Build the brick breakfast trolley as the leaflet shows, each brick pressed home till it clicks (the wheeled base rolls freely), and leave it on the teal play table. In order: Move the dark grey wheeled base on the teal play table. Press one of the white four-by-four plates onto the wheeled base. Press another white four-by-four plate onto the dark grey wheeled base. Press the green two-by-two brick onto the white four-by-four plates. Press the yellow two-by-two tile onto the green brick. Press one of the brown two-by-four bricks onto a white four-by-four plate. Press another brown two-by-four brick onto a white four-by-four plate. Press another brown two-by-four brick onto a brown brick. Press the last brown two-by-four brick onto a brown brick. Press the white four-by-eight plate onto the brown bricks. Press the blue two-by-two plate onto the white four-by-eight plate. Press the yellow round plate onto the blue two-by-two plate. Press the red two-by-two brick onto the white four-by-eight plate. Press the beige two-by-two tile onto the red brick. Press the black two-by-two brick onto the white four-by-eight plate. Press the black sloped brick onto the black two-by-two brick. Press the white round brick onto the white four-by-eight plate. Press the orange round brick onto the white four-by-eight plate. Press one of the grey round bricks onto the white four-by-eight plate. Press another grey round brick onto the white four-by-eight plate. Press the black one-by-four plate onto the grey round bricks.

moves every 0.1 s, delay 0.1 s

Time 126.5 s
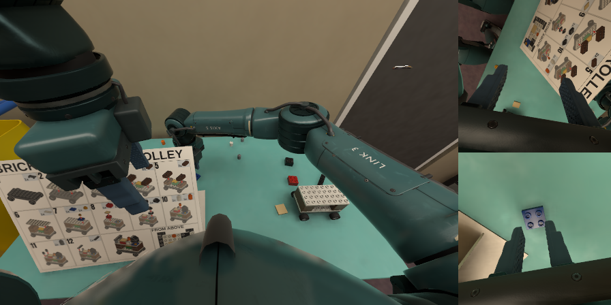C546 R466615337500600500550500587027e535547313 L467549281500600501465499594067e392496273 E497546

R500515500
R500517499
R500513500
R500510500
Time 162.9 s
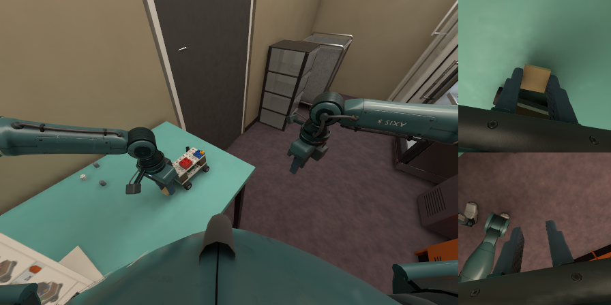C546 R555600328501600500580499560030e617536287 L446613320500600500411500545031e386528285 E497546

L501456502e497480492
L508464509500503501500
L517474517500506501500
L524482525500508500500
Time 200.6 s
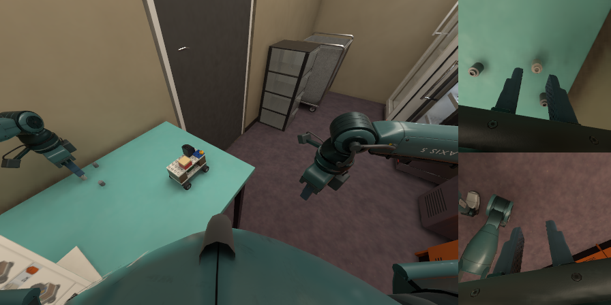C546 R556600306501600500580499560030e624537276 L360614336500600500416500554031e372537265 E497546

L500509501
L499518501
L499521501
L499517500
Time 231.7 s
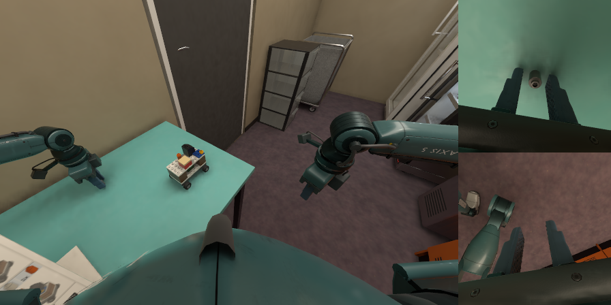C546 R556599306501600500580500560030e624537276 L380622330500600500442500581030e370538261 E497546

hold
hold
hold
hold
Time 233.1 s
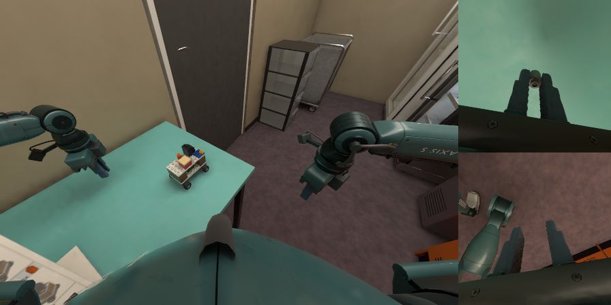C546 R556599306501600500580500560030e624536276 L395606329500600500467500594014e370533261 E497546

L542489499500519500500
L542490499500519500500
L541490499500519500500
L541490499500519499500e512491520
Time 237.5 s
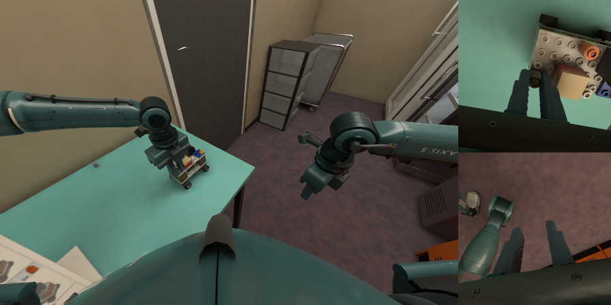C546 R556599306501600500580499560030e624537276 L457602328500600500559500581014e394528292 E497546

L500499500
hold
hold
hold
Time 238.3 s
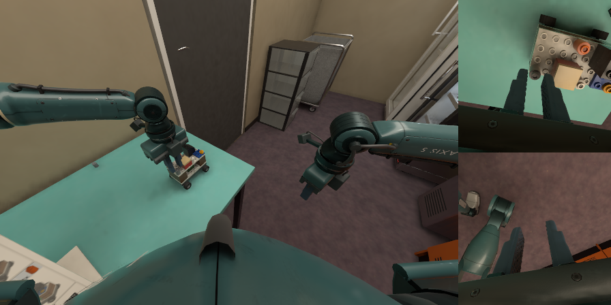C546 R556600306501600500580499560030e624537276 L456593328500600500555500584019e393524290 E497546

L482475504499482499500
L476480506499481499500
L473485507499481499500
L470490507499481499500
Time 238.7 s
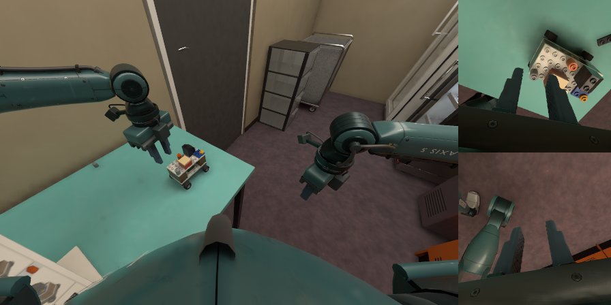C546 R556600306500600500580500560030e624537276 L447584330502600499530500595030e387522284 E497546

L469493507500481499500e486498483
L469495508500481499500
L468496508500481499500
L468498508500481498500
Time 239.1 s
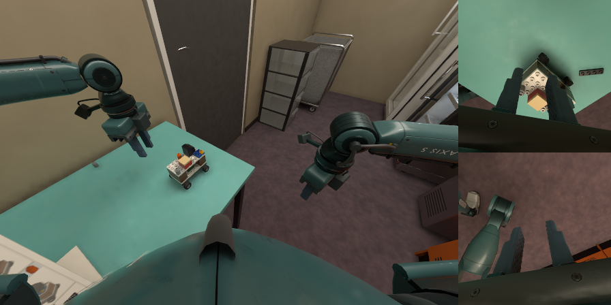C546 R556599306500600500580500560030e624537276 L433581333504600500502500600030e381522277 E497546

L468499508500481499500
L468500507500481499500
L468500507500481499500
L468500508501481499500
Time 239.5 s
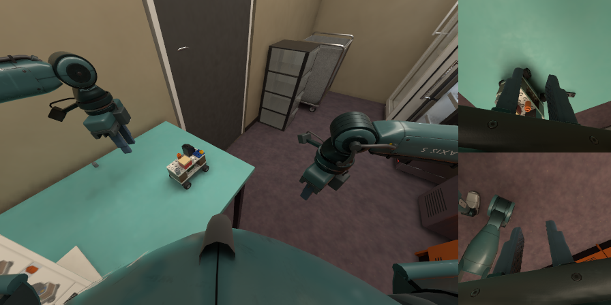C546 R556599306500600500580500560030e624537276 L420581336507600501474501597030e377524272 E497546

L468500508501481499500e494500490
L468500508501481499500
L468500508501481499500
L468501508500481499500
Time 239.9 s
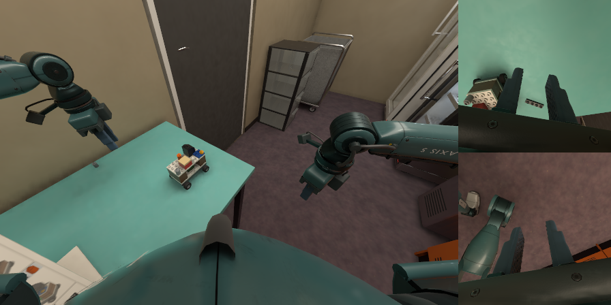C546 R556600306501600500580500560030e624537276 L406581339508600505448500585030e374525267 E497546

L468500508500481499500
L467500508501481499500
L467500508502481500500
L468502508502481500500
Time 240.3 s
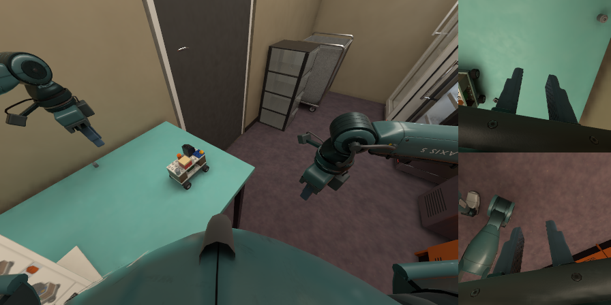C546 R556600306501600500580500560030e624537276 L392581343508599508426500568030e373527265 E497546

L468504508501481499500
L468506508501481499500e500500500
L469509508501481500500
L470512508502481500500
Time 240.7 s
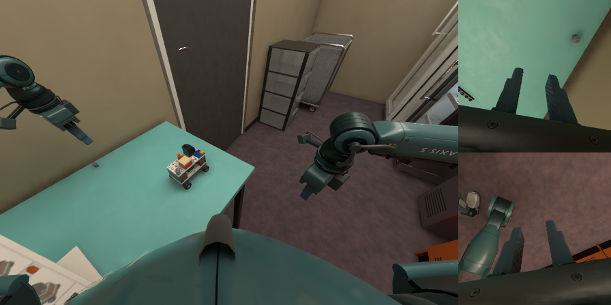C546 R556600306501600500580499560030e624537276 L379584346506599511410501544030e372528265 E497546

L472517507502481500500
L474520506502481500500
L478523505501481500500
L480526505501481500500
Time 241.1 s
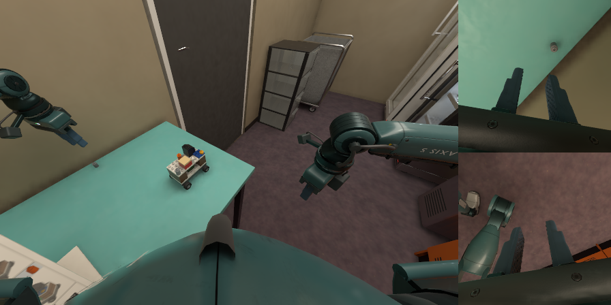C546 R556600306501600500580499560030e624537276 L368592349503599514401501517030e373531266 E497546

L485529504502481500500
L489531503502481501500
L492531502502481501500e502505505
L495530501502483500500
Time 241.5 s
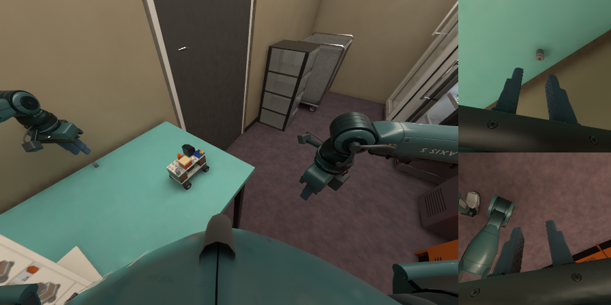C546 R556600306501600500580499560030e624537276 L362605350498599517401500489030e373534268 E497546

L497525500501489500500
L498521499
L500511500
hold
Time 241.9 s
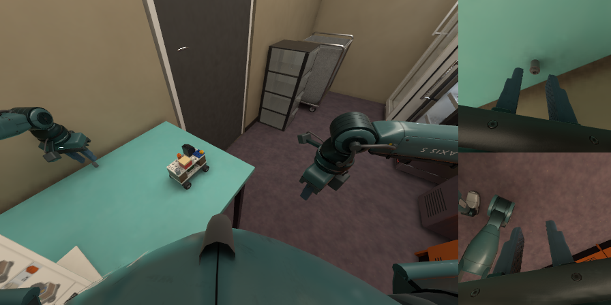C546 R556599306501600500580499560030e624537276 L361614350496598517402500479030e374537270 E497546

hold
hold
L499509502
L498518503
L499522502
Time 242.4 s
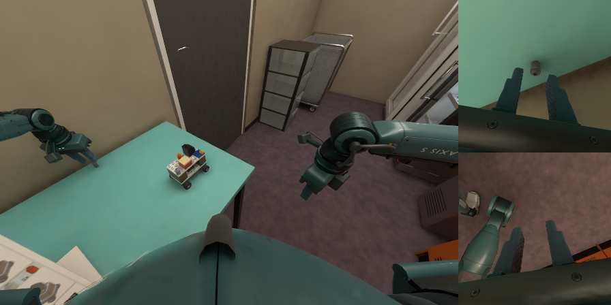C546 R556599306501600500580499560030e624537276 L361616351496598517402500480030e375539271 E497546

L499518501
L500513500
L500508500
L500506500
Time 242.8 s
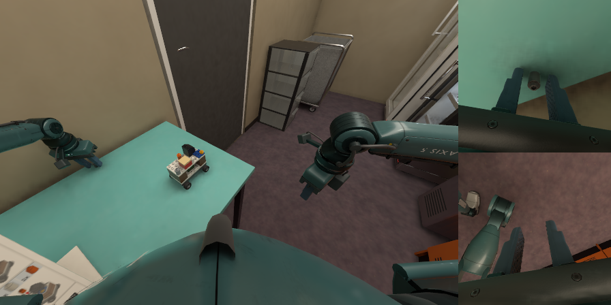C546 R556599306501600500580499560030e624537276 L361623351497598517402500480030e376542273 E497546

L500504500
L500503500
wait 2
L500498500
L500494500
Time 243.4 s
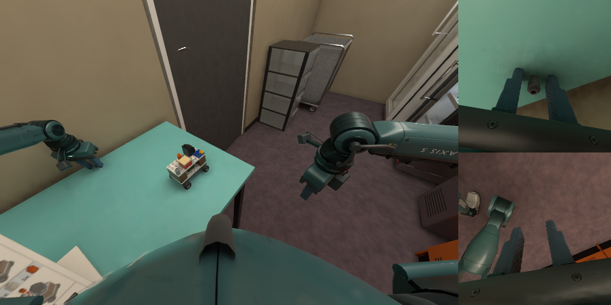C546 R556600306501600500580500560030e624537276 L361624351497598517402500480030e376542273 E497546

L500493500
hold
hold
L500500500500500500470
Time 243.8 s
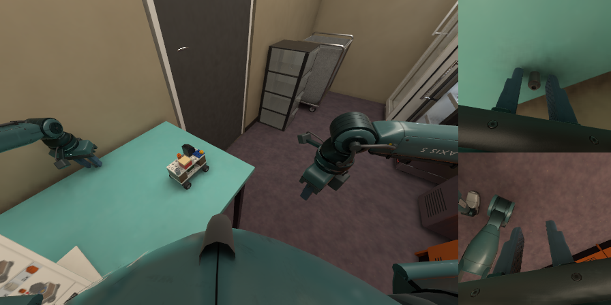C546 R556599306501600500580500560030e624537276 L361622351496598517402500479030e375541272 E497546

hold
hold
hold
hold
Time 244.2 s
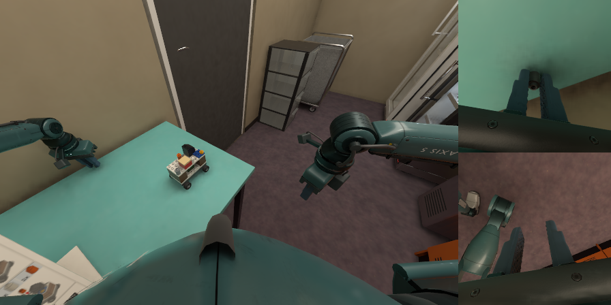C546 R556599306501600500580499560030e624537276 L361622351496598517402500479015e375541272 E497546

hold
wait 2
L500488500
L502476500500499500500
Re500500499 L513470498500496500500e495483491
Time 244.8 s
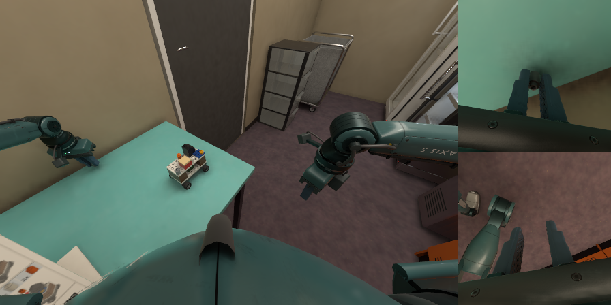C546 R556599306501600500580499560030e624537276 L361617351496598518402500479014e375539271 E497546

L525472495500492500500e495481489
L537476492500489500500
L544481491500488499500
L548486491499488499500
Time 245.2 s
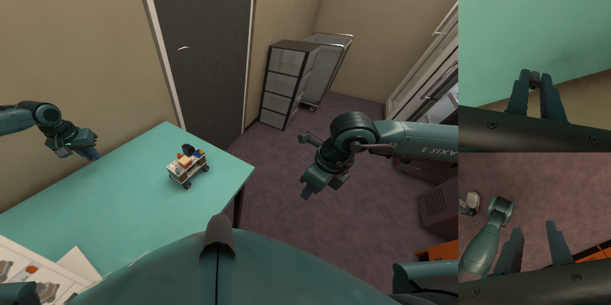C546 R556599306501600500580500560030e624536276 L376606348494598518406500465014e373532267 E497546

L549489490499488500500
L549490490500489500500
L550490490500489499500e506489509
L550489491500488499500
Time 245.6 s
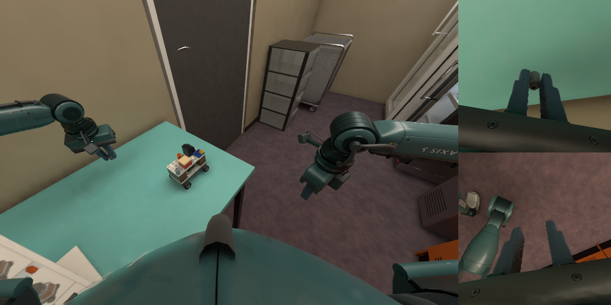C546 R556599306501600500580499560030e624536276 L397602344491598516413500450014e374529268 E497546

L549490490499488500500
L549490490499488500500
L549490490500488499500
L550489490500488499500e517489521
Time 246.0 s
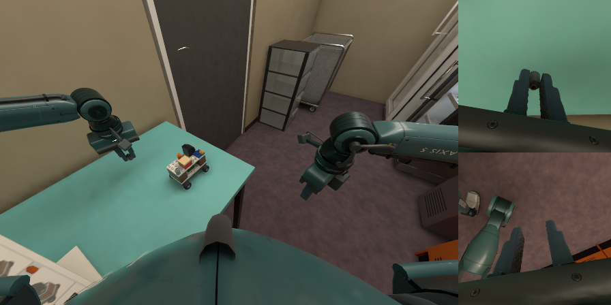C546 R556599306501600500580499560030e624537276 L417597340488598514423500436014e379525275 E497546

L550490490500488500500e521485523
L548491491500488500500
L546492491500489499500
L540494492500491499500
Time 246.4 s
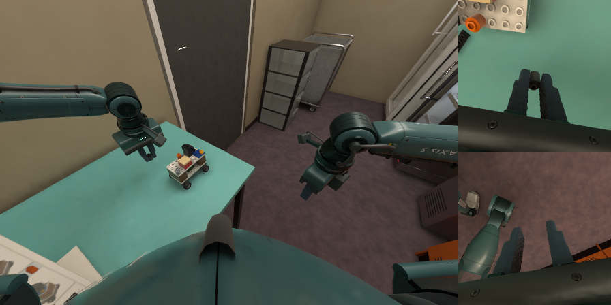C546 R556599306501600500580499560030e624537276 L438593336486598512436500424014e388520285 E497546

L534497493499493500500
L522504496499496500500
L510509498500498500500
L503507499
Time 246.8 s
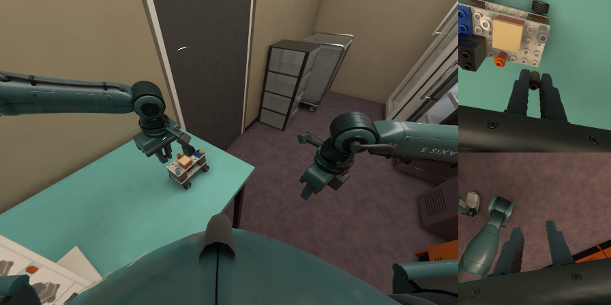C546 R556599306501600500580499560030e624536276 L448594334485598510441500419014e394520291 E497546

hold
hold
hold
L499503501
L498506501e500499500
